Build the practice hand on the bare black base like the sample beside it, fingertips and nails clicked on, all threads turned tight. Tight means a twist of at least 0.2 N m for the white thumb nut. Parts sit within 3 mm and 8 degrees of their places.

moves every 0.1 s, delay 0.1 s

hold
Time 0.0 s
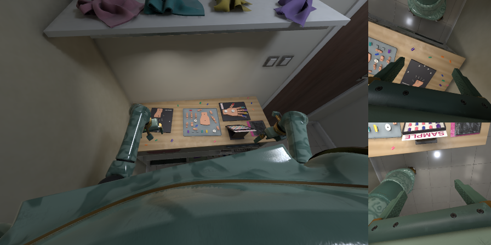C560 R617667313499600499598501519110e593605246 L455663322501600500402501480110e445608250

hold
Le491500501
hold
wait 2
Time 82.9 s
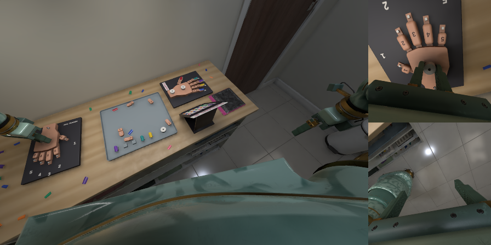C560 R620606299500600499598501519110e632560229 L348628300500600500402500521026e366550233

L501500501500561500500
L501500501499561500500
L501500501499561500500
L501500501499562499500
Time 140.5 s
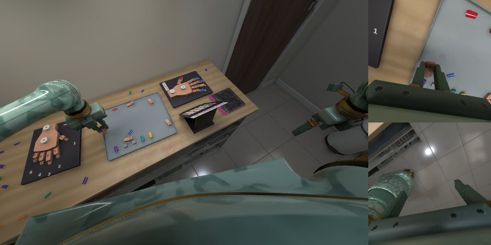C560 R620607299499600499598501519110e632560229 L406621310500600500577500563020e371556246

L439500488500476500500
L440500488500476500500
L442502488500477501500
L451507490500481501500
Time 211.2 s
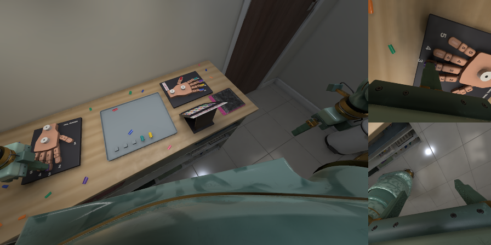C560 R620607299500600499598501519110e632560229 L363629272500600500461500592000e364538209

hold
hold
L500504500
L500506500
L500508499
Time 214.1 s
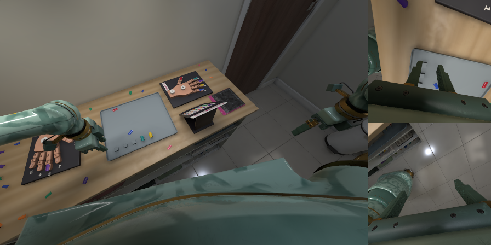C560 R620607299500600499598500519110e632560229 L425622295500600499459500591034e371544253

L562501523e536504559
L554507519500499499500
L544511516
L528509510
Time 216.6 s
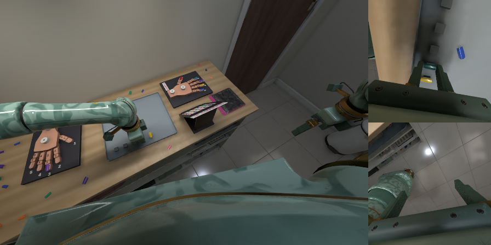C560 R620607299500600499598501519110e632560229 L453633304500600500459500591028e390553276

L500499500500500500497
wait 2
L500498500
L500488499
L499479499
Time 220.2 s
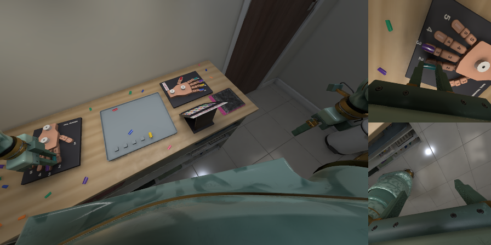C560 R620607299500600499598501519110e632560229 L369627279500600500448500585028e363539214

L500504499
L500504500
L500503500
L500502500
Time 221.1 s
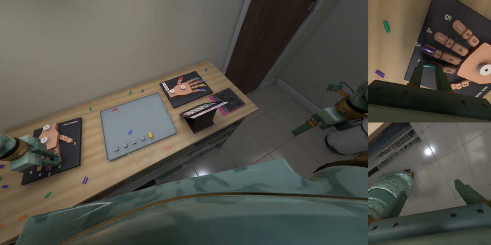C560 R620607299500600499598501519110e632560229 L369629279500600500448500585028e363539215

L500499500
L500496499
L500495499
hold
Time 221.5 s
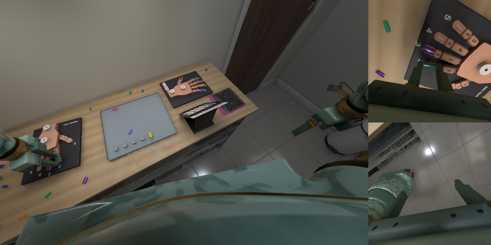C560 R620607299500600499598501519110e632560229 L369628279500600500448500585031e363539214

hold
hold
L500499500500500500469
hold
hold
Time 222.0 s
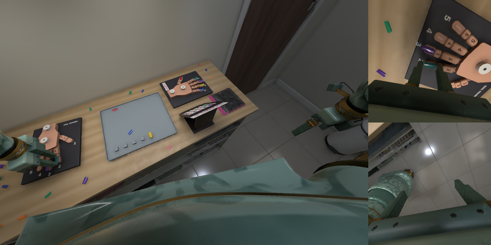C560 R620607299500600499598501519110e632560229 L369628279500600500448500585023e363539214

L500500500
L500501500
L500502501
L500503501
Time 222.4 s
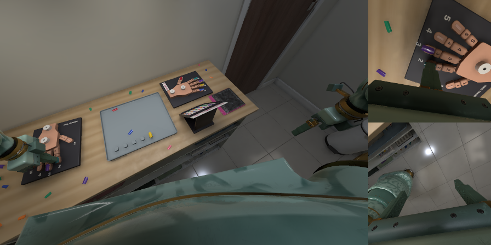C560 R620607299500600499598501519110e632560229 L369628279500600500448500585000e363539215

L500504500
L500503500
hold
hold
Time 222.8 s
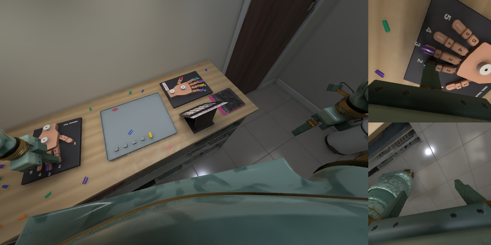C560 R620607299500600499598501519110e632560229 L369629279500600500448500585000e363539215

L500503500
L500506500
L500508499
L500511499
L500512499
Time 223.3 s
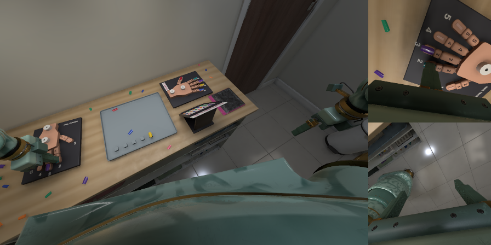C560 R620607299499600499598501519110e631561229 L368629280500600501448499586000e363539216

L500514500
hold
L500514500499500499500
hold
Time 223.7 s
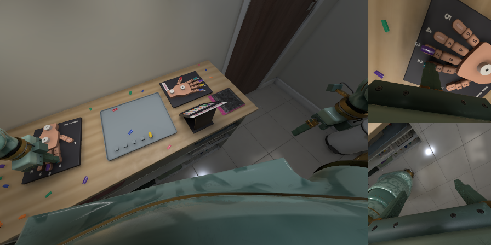C560 R620607299499600499598501519110e631561229 L368630280499600500448499586000e362540217

hold
L500509499
L500505499
L500502500
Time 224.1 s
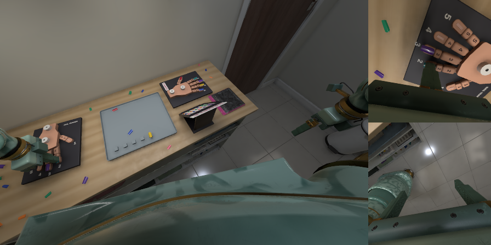C560 R620607299499600499598501519110e632561229 L368629280500600500448500586000e363540216

L500498500
L500492500
L501487500
L504486501
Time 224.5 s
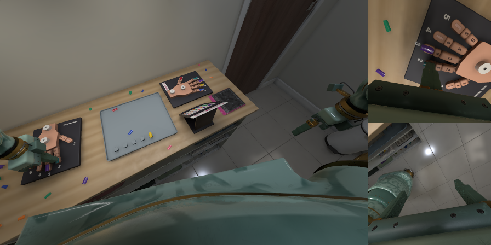C560 R620607299500600499598501519110e632560229 L369626279500600500448500586000e363539214

L509488503500501500534
L522491508
L538494512500501500500
L552497517500502500500e499501528
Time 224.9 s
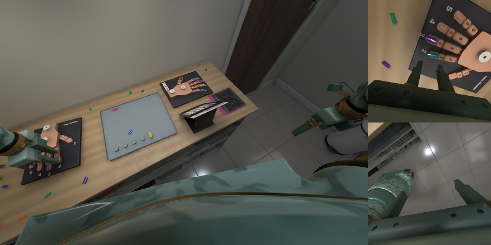C560 R620607299500600499598501519110e632560229 L376623282500600500449500586034e363538215

L561499520500503500500
L565499522
L567501520500502499500
L566500521500503499500
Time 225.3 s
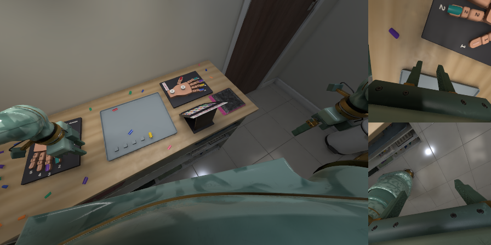C560 R620607299500600499598501519110e632560229 L405622291500600500452500588034e365541236

L566499522500503500500
L566500522500502500500
L566500521500502499500
L566500521500502499500
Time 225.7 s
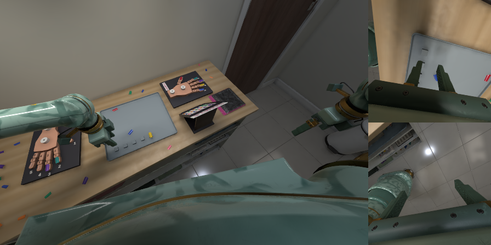C560 R620607299500600499598501519110e632560229 L430622298499600499455500589034e372544256

L564501521501503499500
L556506518
L545511514500502499500
L529510509
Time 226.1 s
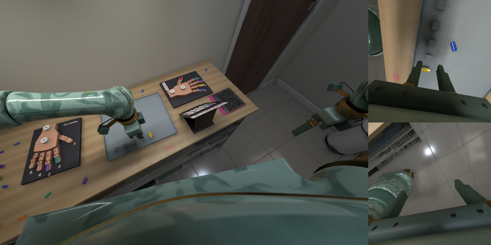C560 R620607299500600499598501519110e632560229 L458625307500600499459500591034e393548280

L515506506
hold
L500501500
L499501500
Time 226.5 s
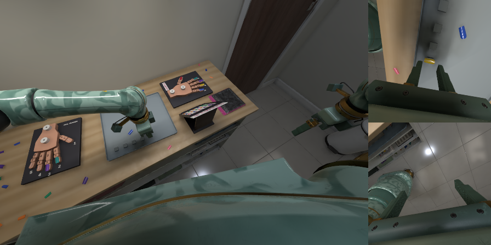C560 R620607299500600499598501519110e632560229 L462626308500600500459500591034e397550282

hold
hold
hold
L500504499
L500507499
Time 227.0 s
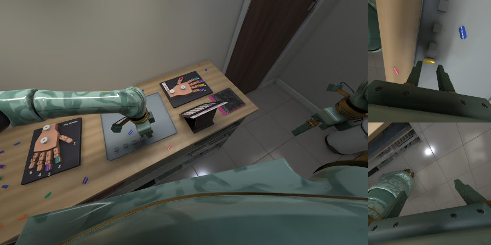C560 R620607299500600499598501519110e632560229 L462627308500600500459500591034e397550282

L500510499
L499510499
L500509499500501501500
L500507499
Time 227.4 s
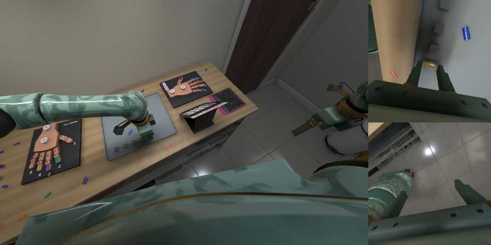C560 R620607299500600499598501519110e632560229 L462631308500600499459501591034e397552282

L500506500
L500504500
hold
L500500499500500499497
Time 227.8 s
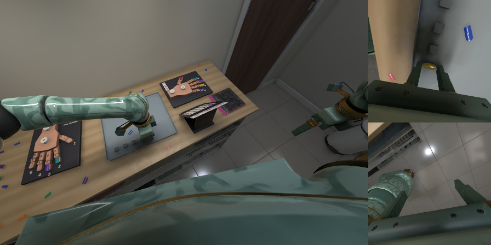C560 R620607299500600499598501519110e632560229 L462633308499600500460500592034e398554282

hold
L500500500500500500497
hold
L500499500500500500497
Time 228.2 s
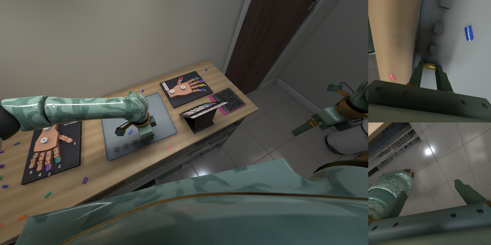C560 R620607299500600499598501519110e632560229 L462633308500600500460500592028e398554282

hold
L500498499
L500488499
L499478500
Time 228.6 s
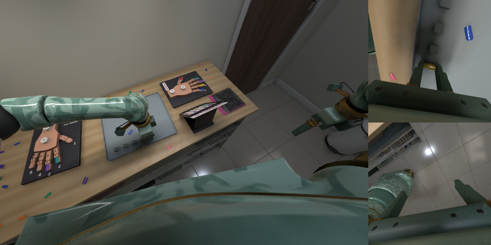C560 R620607299500600499598501519110e632560229 L462632308500600499460501592028e398554282

L496477499
L491481497
L478486492
L463490487500501500500
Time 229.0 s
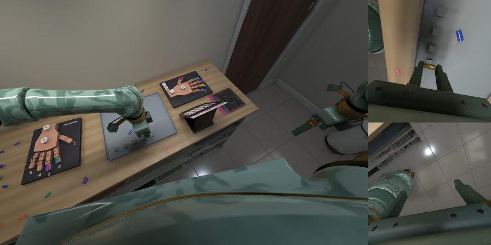C560 R620607299499600499598501519110e632560229 L459623307500600500460500592028e395548281

L448494481500502500500
L439498478500503500500
L436500476500503501500
L435500476500502501500
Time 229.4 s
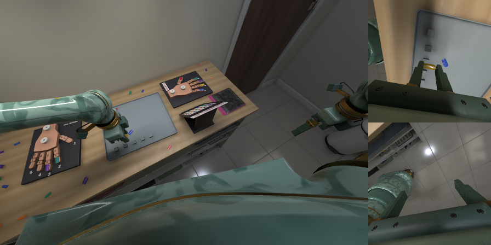C560 R620607299499600499598501519110e632560229 L433621298500600500463500593028e375544260

L434500476499502501500
L434500476499502500500
L435500477500503500500
L434500477500503501500
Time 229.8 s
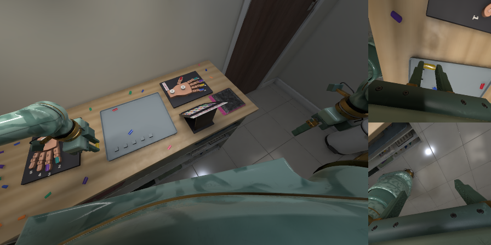C560 R620607299499600499598501519110e632560229 L408621290501600500466500594028e366542240

L434500476499502501500
L435500476499502501500
L436500477500503500500
L437501477500503500500
